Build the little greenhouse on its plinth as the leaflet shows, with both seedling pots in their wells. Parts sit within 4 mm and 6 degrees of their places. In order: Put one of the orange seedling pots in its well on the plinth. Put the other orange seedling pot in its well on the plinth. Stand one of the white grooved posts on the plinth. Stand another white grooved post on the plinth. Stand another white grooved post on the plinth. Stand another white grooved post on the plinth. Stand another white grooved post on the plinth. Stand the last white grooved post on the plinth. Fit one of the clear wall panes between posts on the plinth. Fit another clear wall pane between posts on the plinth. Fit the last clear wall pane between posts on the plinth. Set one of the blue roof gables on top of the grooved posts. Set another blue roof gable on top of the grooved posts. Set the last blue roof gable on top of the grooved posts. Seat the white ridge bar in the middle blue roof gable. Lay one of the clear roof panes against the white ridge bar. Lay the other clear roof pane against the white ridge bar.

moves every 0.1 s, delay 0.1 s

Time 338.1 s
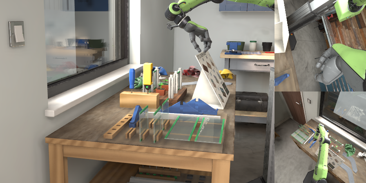C511 R578541691520587455595494531016t515532624i523562625m507562625r490540566e604473735

B553499484
B557499484
B561499482
B564499481
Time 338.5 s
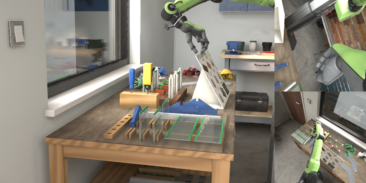C511 R572541676518587454596494526016t515532624i523562625m507562625r490540566e600473719

B568499479
R500500500 B570499478
B571498478
B573498477
